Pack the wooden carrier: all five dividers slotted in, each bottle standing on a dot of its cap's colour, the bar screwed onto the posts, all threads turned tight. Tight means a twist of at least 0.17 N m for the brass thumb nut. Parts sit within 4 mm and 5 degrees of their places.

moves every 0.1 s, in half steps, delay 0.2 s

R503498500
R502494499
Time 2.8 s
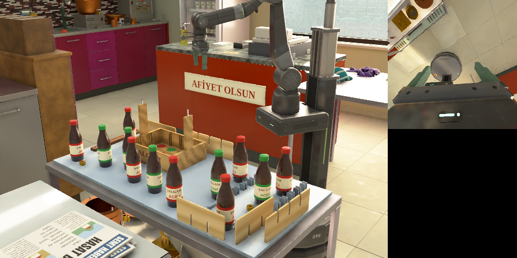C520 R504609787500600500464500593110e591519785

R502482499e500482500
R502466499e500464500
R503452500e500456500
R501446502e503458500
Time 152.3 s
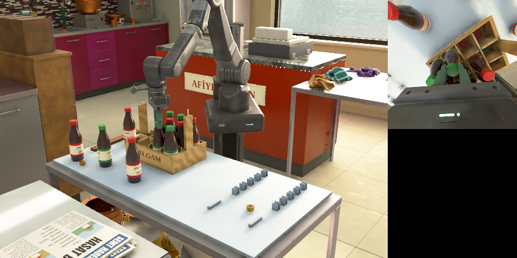C520 R462636639500600500468500595030e512515687

hold
R503498502
hold
hold
hold
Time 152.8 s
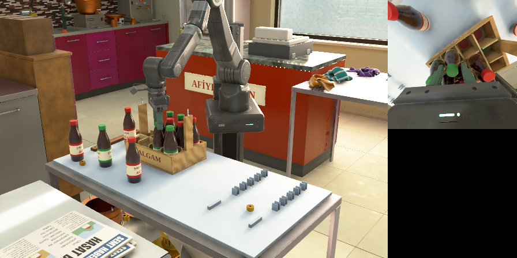C520 R462636639500600500468500595043e511515687

R502480501
R502456501
R500432500
R496420492
R484430474
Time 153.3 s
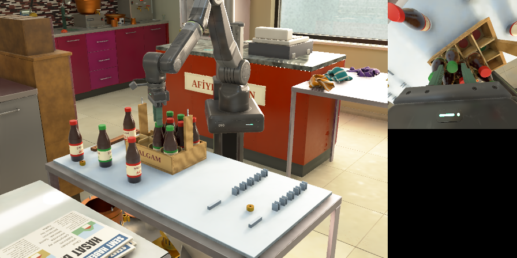C520 R462630638500600500468500595043e513514689

R472452453500498500500
R459478431
R449494416500498500500
R446504411500496500500
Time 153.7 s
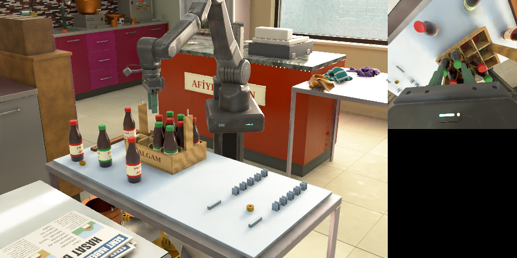C520 R457617631500600500467500594043e514512691

R447510412
R457526427500498500500
R468542445
R481544469497498500500
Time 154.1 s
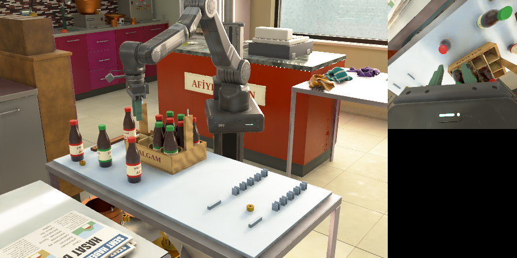C520 R445619611500600501465500594043e505525677

R491538486
R498520496
hold
R503498502
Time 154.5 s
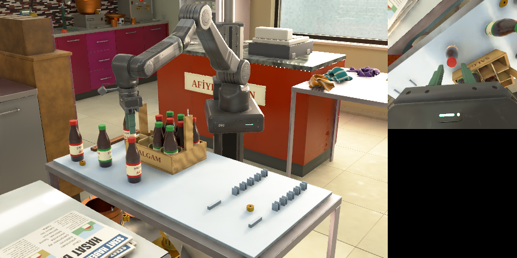C520 R441628605501600500464500593043e500535669

hold
R502500501
R502508501
R502520501500500503500
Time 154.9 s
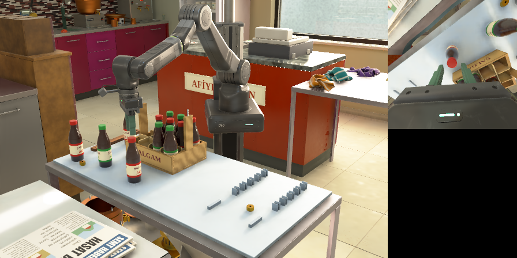C520 R441628605501600500464500593043e500536668

R502528501
R502532501
R500530503
R500524503
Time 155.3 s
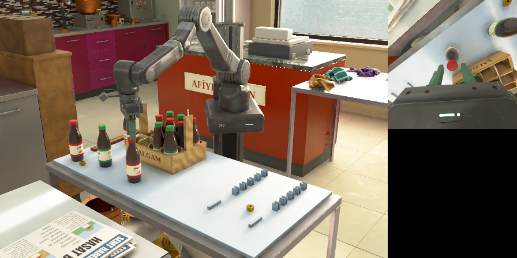C520 R441633604499600500464500593043e500537667

R502512501
hold
hold
hold
